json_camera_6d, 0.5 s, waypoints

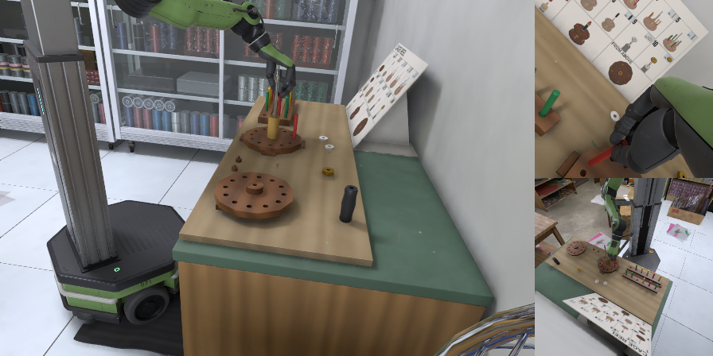R 36 -250 1064, -3 92 39, 100 0 6, 0, tips 16 38 124, 24 53 125, 6 53 125, -10 42 56. Base. Camera 1169, 7 -88 -48
{"arm": {"position": [0.036, -0.250, 1.064], "rotation": [-0.052, -0.390, 0.919, 0.998, 0.004, 0.058], "gripper": 0.000, "thumb": [0.016, 0.038, 0.124], "index": [0.024, 0.053, 0.125], "middle": [0.006, 0.053, 0.125], "ring": [-0.010, 0.042, 0.056]}, "base": [0.000, 0.000, 0.000]}

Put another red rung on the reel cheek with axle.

{"arm": {"position": [0.029, -0.235, 1.063], "rotation": [-0.039, -0.395, 0.918, 0.998, 0.021, 0.051], "gripper": 0.000, "thumb": [0.015, 0.046, 0.121], "index": [0.023, 0.049, 0.124], "middle": [0.006, 0.050, 0.124], "ring": [-0.010, 0.042, 0.057]}, "base": [0.000, 0.000, 0.000]}
